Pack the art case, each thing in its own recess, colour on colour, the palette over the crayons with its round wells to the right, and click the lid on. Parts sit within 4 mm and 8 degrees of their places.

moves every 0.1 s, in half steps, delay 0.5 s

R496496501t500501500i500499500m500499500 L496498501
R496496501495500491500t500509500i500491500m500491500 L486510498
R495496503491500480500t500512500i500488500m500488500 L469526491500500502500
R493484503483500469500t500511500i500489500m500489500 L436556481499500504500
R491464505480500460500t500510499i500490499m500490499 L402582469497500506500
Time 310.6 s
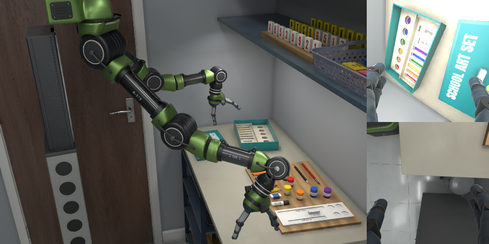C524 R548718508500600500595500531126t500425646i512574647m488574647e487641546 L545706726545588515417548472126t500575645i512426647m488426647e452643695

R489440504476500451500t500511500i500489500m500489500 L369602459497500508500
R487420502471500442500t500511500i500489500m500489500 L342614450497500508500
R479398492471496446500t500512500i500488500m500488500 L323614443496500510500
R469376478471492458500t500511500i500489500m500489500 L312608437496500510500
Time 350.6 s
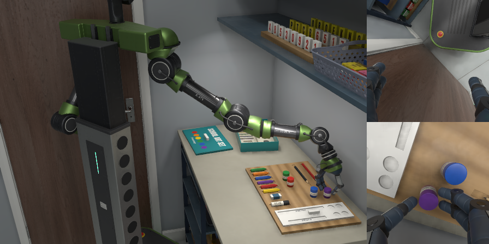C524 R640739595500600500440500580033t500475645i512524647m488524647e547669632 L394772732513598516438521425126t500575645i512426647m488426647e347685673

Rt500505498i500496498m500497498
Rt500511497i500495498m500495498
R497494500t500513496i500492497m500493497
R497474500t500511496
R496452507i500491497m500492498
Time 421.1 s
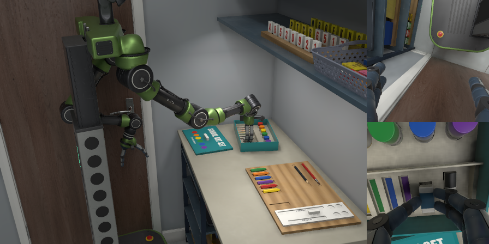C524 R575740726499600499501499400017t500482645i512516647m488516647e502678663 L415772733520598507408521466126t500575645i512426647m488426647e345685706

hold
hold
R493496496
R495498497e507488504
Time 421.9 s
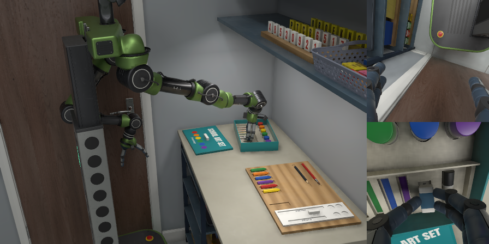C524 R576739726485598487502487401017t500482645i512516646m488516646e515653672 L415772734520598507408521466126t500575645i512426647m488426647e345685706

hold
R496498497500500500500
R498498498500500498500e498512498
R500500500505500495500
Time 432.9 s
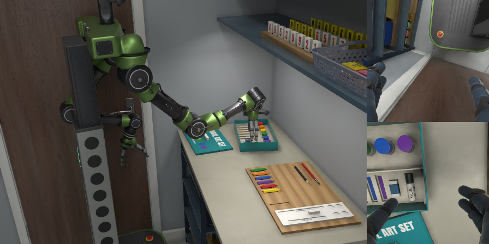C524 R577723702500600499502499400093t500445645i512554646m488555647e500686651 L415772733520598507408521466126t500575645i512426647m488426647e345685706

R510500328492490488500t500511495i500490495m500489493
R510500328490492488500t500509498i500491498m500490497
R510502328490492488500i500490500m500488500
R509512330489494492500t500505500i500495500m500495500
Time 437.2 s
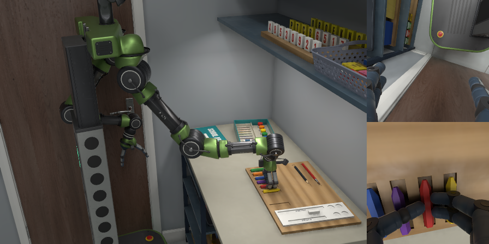C524 R583749617502599486514486402007t500487628i512512631m488512631e498691618 L415772733520598507408521466126t500575645i512426647m488426647e345685706

R502412529504504501500
R507398563508508502500
R515402603512514501500
R520428639518520502500
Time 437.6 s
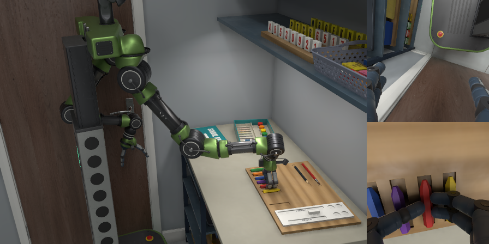C524 R582748617502599486514486402007t500488628i512512631m488512631e498691618 L415772733520598507408521466126t500575645i512426647m488426647e345685706

R521454662524526501500
R523476672531530500500
R522488676533534499500
R522494678535534497500
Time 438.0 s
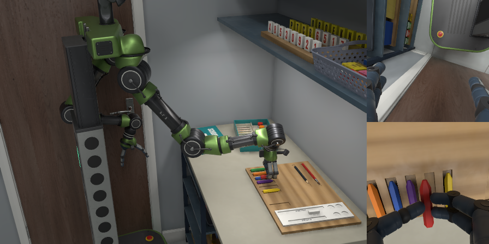C524 R583736622501599488512488401007t500488628i512512631m488512631e499691619 L415772733520598507408521466126t500575645i512426647m488426647e345685706

R522498678536536495500
R524500679536536493500
R524500679534536493500
R524500679533536491500
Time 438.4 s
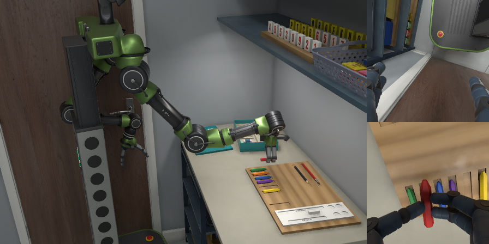C524 R587729646500600500499500400007t500488628i512512631m488512631e502689626 L415772733520598507408521466126t500575645i512426647m488426647e345685706

R522500678531534490500
R521502674529530490500
R521504664524526491500
R518510639518520492500
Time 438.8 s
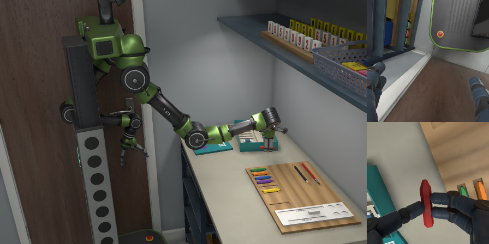C524 R591729673503598518481518404007t500488628i512512631m488512631e501689633 L415772733520598507408521466126t500575645i512426647m488426647e345685706

R513516603512514492500
R507518565
hold
R499506512502502498500
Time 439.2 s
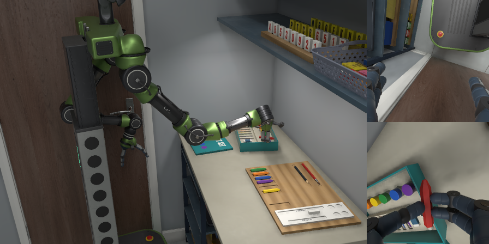C524 R595729701511594531466533412007t500488628i512512631m488512631e500688642 L415772733520598507408521466126t500575645i512426647m488426647e345685706

hold
hold
hold
B500498504
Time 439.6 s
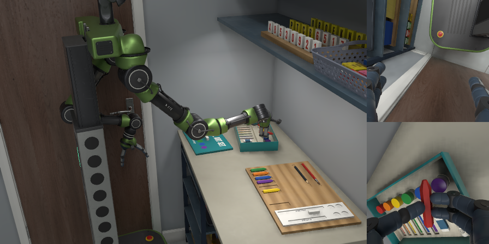C524 R597731717517592536461540417007t500488628i512512631m488512631e501686649 L415772733520598507408521466126t500575645i512426647m488426647e345685706

B500493515
B500485531
B501477546
B501470559
B502466568
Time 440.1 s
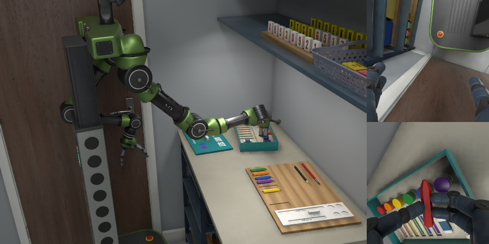C524 R598731718517591537460541418007t500488628i512512631m488512631e501685650 L415772733520598507408521466126t500575645i512426647m488426647e345685706

B502464574
B502464575
B502465571
B502469563
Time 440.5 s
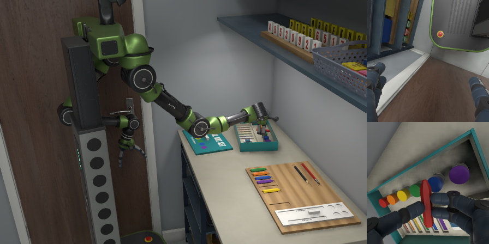C524 R595731728515591538467541415007t500488628i512512631m488512631e504685652 L412772730519598508411521459126t500575645i512426647m488426647e344685696

B501475552
B500482538
B500490521
hold
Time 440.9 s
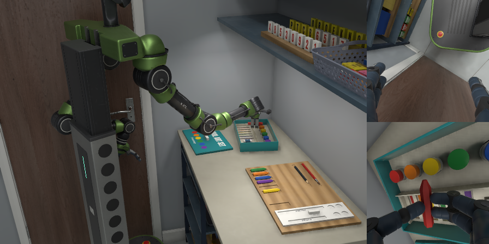C524 R586732752506591540485541410007t500488628i512512631m488512631e512685660 L407772716517598512421521442126t500575645i512426647m488426647e346685671

hold
hold
hold
hold
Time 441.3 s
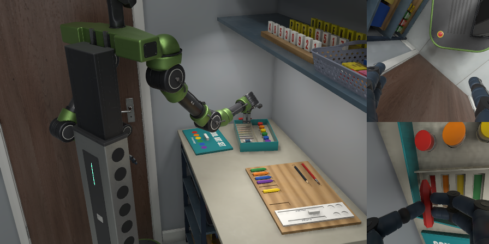C524 R576732769500591541499541409007t500488628i512512631m488512631e517685667 L404772706515598515431521430126t500575645i512426647m488426647e351685652

hold
R501512498
R502528501
R500546503500498500500
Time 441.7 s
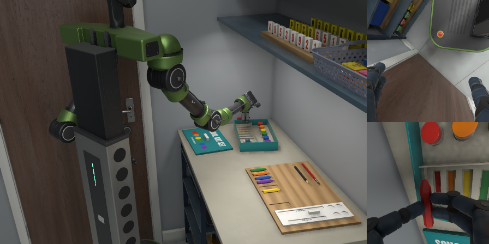C524 R575731771500591541500541409007t500488628i512512631m488512631e517685667 L404772706515598515432521430126t500575645i512426647m488426647e352685650

R500556503
R500556500
R500550497
R498538496
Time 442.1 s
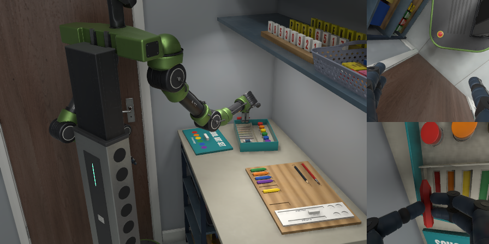C524 R575732770500591541500541409007t500488628i512512631m488512631e517685667 L404772705515598515432521430126t500575645i512426647m488426647e352685650

R498526499
R498516499
R498506499501500498500
R498502499
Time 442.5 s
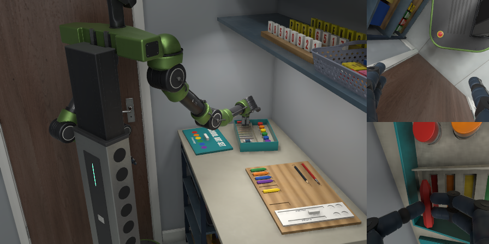C524 R575739771499591541500541409007t500488628i512512631m488512631e519684669 L404772706515598515432521430126t500575645i512426647m488426647e352685650

hold
hold
hold
Rt500501499i500499499m500498499
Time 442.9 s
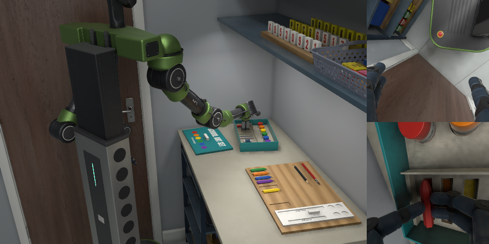C524 R575745771499591541501541409007t500488628i512512631m488512631e519683669 L404772706515598515432521430126t500575645i512426647m488426647e352685650

Rt500500499i500501500m500501500
Rt500498500i500502500m500502500
Rt500497500i500503500m500503500
Rm500503500
Rt500499500
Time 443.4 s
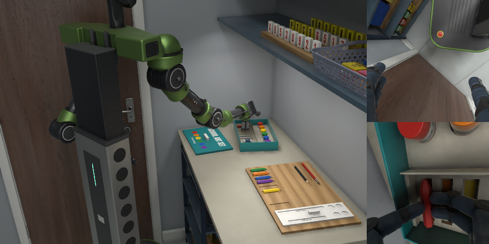C524 R575745771500591541501541409007t500487628i512512631m488511631e519683669 L404772706515598515432521430126t500575645i512426647m488426647e352685650

R498490493i500503501
R499470484m500503501
R499448459500500500500
R501430423496500499500
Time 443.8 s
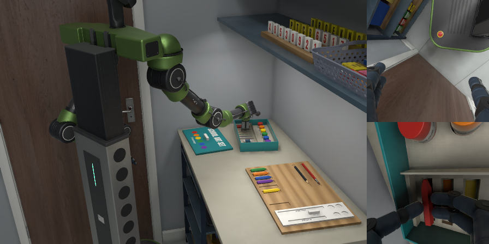C524 R575745771500591541501541409010t500485628i512513630m488512630e519683669 L404772706515598515432521430126t500575645i512426647m488426647e352685650

R501432380490498500500t500499501
R503446346486496499500
R504466324481496498500
R504484314477496497500
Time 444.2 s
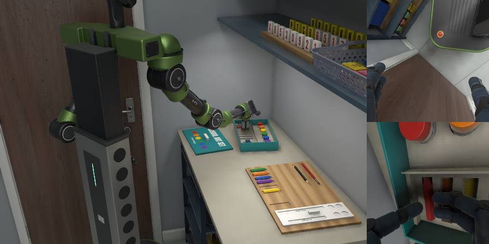C524 R575743770500591541501541409014t500485628i512515631m488515631e519684669 L404772706515598515432521430126t500575645i512426647m488426647e352685650

R505492310474494498500
R503496308472494496500
R503498308471494498500
R503500308470494497500
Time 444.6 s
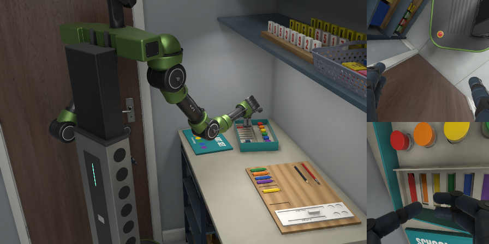C524 R576734753500593537502537407015t500484629i512516631m488516631e514692658 L404772705515598515432521430126t500575645i512426647m488426647e352685650

R503500308470494497500
R503500308468494496500
R503500308468494496500
R503500308471494495500
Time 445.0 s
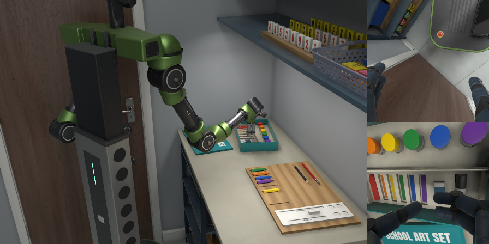C524 R576732725501597525505525403015t500484629i512516631m488516631e509700645 L404772705515598515432521430126t500575645i512426647m488426647e352685650

R503500308471494495500
R503500308474494495500
R504502314475496496500
R503506326480496497500
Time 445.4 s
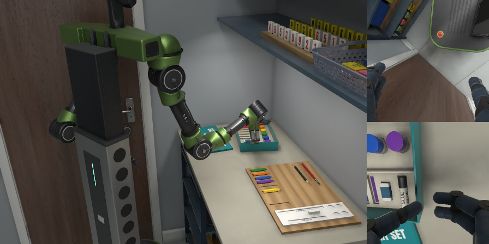C524 R577732696503599511508510401015t500484629i512516631m488516631e504704636 L404772705515598515432521430126t500575645i512426647m488426647e352685650

R503510351484496498500
R501518387488498499500
R502518426493498500500
hold
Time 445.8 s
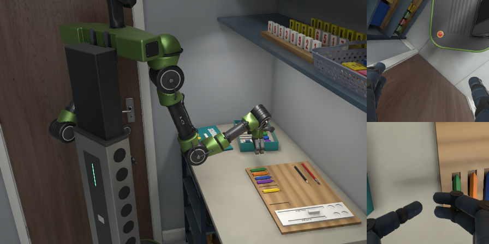C524 R578732666506600497511496401015t500484629i512516631m488516631e500706628 L404772705515598515432521430126t500575645i512426647m488426647e352685650

hold
hold
hold
R498500499
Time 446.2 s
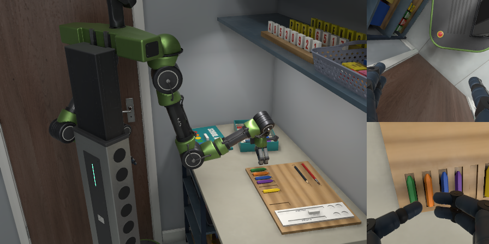C524 R578734644507599489512488401015t500484629i512516631m488516631e497707623 L404772705515598515432521430126t500575645i512426647m488426647e352685650

hold
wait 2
R496500502
hold
hold
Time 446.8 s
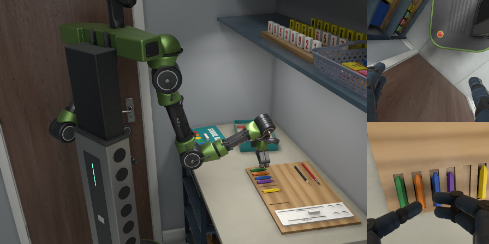C524 R578736641507599488513487402015t500484629i512516631m488516631e496707622 L404772705515598515432521430126t500575645i512426647m488426647e352685650

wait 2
R500512507498500503500t500498501i500502500m500502500
R499528514497498508500
R499548517495498509500t500498500
R499560517
R500560510499500504500
R498552506
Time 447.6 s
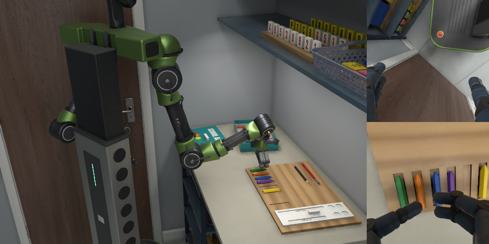C524 R578736641507599488513487402015t500484629i512516631m488516631e496707622 L404772705515598515432521430126t500575645i512426647m488426647e352685650

R497538500
R497526500
hold
hold
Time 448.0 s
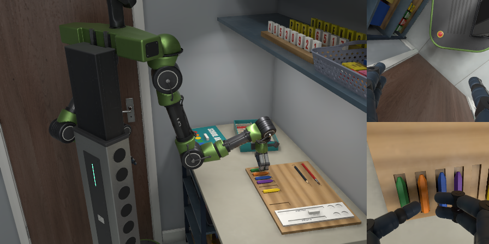C524 R578741643503599486514486402019t500482630i512518631m488518631e497707623 L404772705515598515432521430126t500575645i512426647m488426647e352685650

hold
Rt500498502
Rt500497503
hold
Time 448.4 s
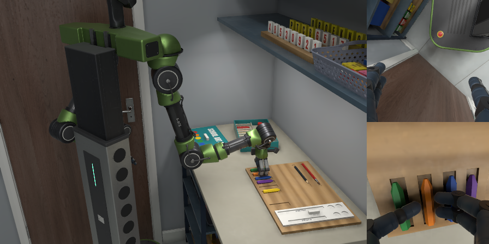C524 R578748644502599486514486402019t500482629i512518631m488518631e496707623 L404772705515598515432521430126t500575645i512426647m488426647e352685650

Rt500501503i500495500m500495500
Rt500503502m500494500
Ri500495499m500494499
Rt500504501i500494499m500494499
Rt500503501m500494499
Rt500499501i500499500m500499499
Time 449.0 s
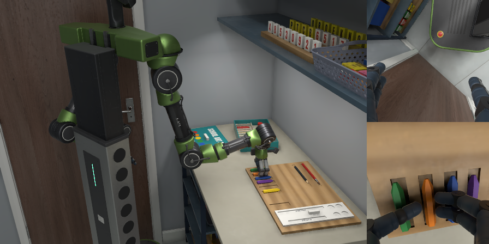C524 R578748644502599487514487402017t500483628i512518631m488518631e496707623 L404772705515598515432521430126t500575645i512426647m488426647e352685650

Rt500501500i500499499m500498498
Rt500502498i500497498m500497497
Rt500502499
R500498497
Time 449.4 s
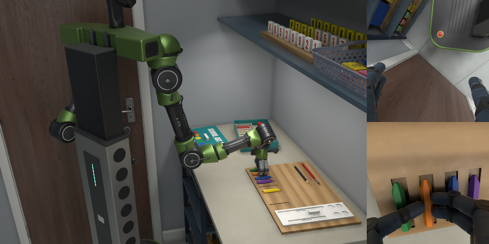C524 R578749644502599487514486402007t500487628i512512631m488512631e496707623 L404772706515598515432521430126t500575645i512426647m488426647e352685650

R500488497t500502500
R498474499
R499458504
R497430530
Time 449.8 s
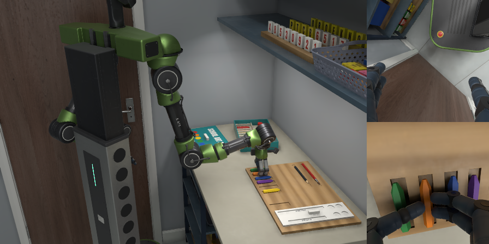C524 R578749644502599486514486402007t500488627i512512631m488512631e496707623 L404772705515598515432521430126t500575645i512426647m488426647e352685650

R497410563502500501500
R496414608504502501500
R494432642506504502500
R492460668508506503500
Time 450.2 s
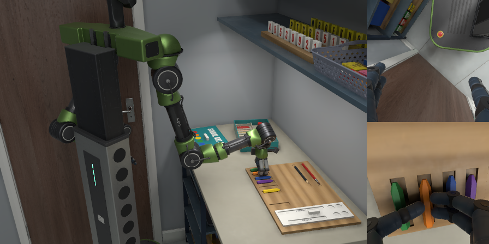C524 R578747644502599486514486402007t500487628i512512630m488511631e496707623 L404772705515598515432521430126t500575645i512426647m488426647e352685650

R491478682509506502500
R490490687510506500500
R489496688512506501500
R492498688513508500500
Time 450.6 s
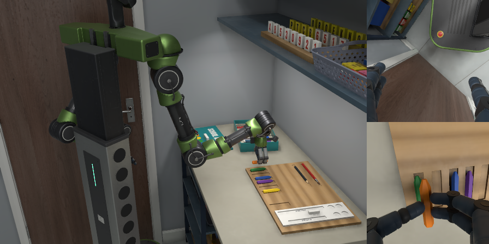C524 R578735654502599487513487402007t500487628i512512630m488511631e499706625 L404772705515598515432521430126t500575645i512426647m488426647e352685650

R492498688513508500500
R492500688513508500500
R491500690513508500500
R492500688513508500500
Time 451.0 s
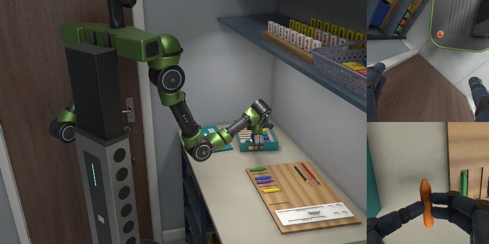C524 R577732681501600491511491401007t500487628i512512630m488511631e505704633 L404772705515598515432521430126t500575645i512426647m488426647e352685650

R492498688513508500500
R492498688513506500500
R492498685513506500500
R492502678511506499500
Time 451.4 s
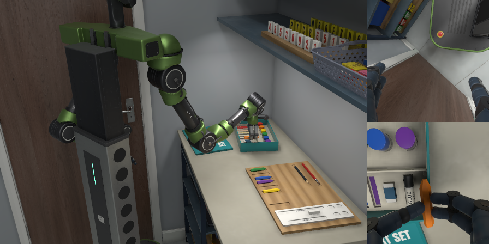C524 R576732709500600496507496400007t500487628i512512630m488511631e510700644 L404772706515598515432521430126t500575645i512426647m488426647e352685650

R493506661
R494512626507504498500
R496516588
R498514549
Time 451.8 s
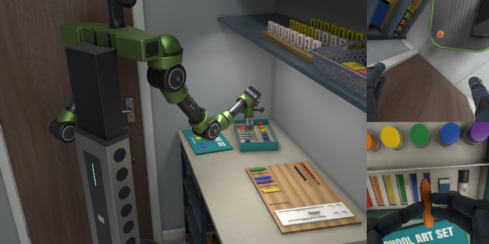C524 R575732738499600502503502400007t500487628i512512630m488511631e515692658 L404772706515598515432521430126t500575645i512426647m488426647e352685650

R500510523
hold
hold
hold
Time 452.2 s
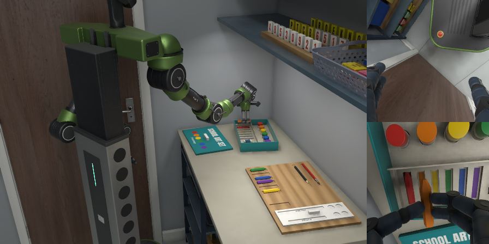C524 R574733762499600505500505400007t500487628i512512630m488511631e520679674 L404772706515598515432521430126t500575645i512426647m488426647e352685650

hold
R501512488
R501528478501500498500
R501546476
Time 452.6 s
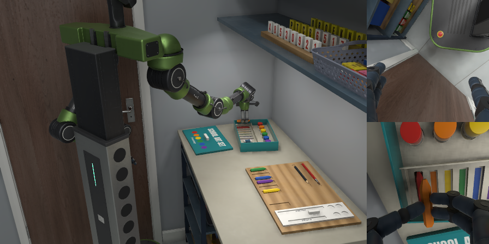C524 R574735767500600506500506400007t500487628i512512630m488511631e521674678 L404772706515598515432521430126t500575645i512426647m488426647e352685650

R500556480
R499552489
R499542494
R500530497m500497499
R500522497
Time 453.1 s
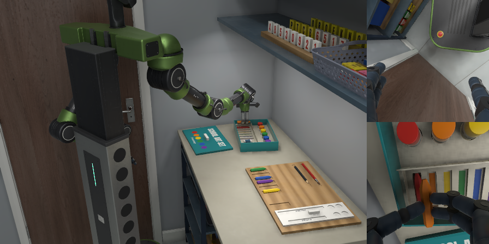C524 R575737766500600507500507400007t500487628i512512630m488511631e521675677 L404772706515598515432521430126t500575645i512426647m488426647e352685650

hold
hold
hold
R498500499
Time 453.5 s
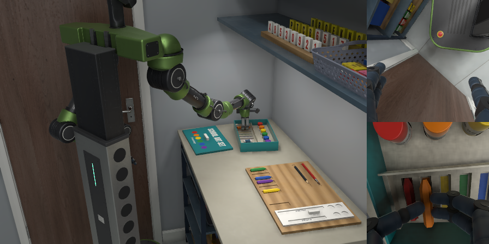C524 R575745764500600507500507400007t500487628i512512630m488511631e521676676 L404772706515598515432521430126t500575645i512426647m488426647e352685650

hold
hold
Ri500498499m500498499
Rt500501500i500499500m500499500
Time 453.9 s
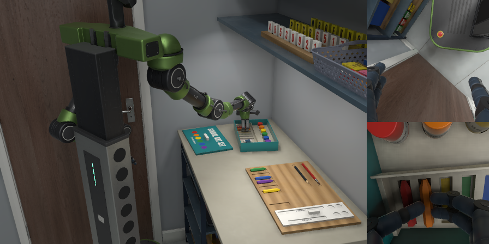C524 R575747764501600507500507400007t500487628i512512631m488511631e521675677 L404772706515598515432521430126t500575645i512426647m488426647e352685650

Rt500499500i500501500m500501500
Rt500498500i500502500m500502500
Rt500497500i500503500m500503500
hold
R500496497t500499500
R500480497t500501500i500502500m500502501
R500458493
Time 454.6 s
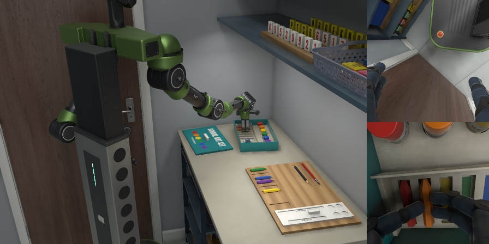C524 R575747764500600507500507400008t500487629i512512631m488512631e521675677 L404772706515598515432521430126t500575645i512426647m488426647e352685650

R505432471500498500500t500501500m500502500
R509418439t500499501
R516426397497494500500
R523444361494492501500
